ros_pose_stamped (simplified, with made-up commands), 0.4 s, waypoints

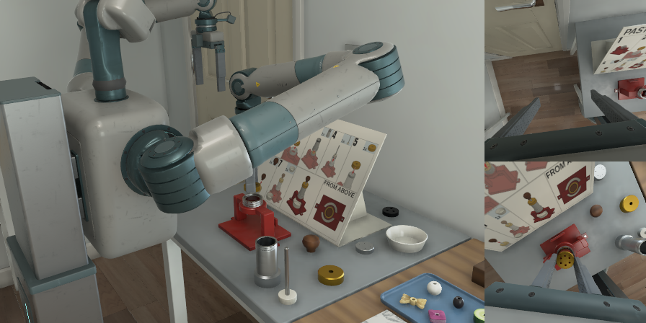R 397 22 140, 0 0 -100, -66 -76 0, 44. L 517 425 320, 0 0 -100, 0 -100 0, 128. Base. Camera -268 -995 651, 50 79 -35, 84 -55 -4
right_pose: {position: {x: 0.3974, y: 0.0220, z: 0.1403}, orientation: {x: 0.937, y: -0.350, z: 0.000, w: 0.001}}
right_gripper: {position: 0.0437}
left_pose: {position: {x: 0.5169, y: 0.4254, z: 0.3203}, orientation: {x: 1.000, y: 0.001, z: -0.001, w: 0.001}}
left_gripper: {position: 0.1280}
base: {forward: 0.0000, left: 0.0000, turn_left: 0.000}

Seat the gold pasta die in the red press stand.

right_pose: {position: {x: 0.3963, y: 0.0203, z: 0.1143}, orientation: {x: 0.937, y: -0.350, z: 0.000, w: 0.002}}
right_gripper: {position: 0.0338}
left_pose: {position: {x: 0.5162, y: 0.4246, z: 0.3198}, orientation: {x: 1.000, y: 0.001, z: 0.000, w: 0.001}}
base: {forward: -0.0004, left: -0.0004, turn_left: 0.000}
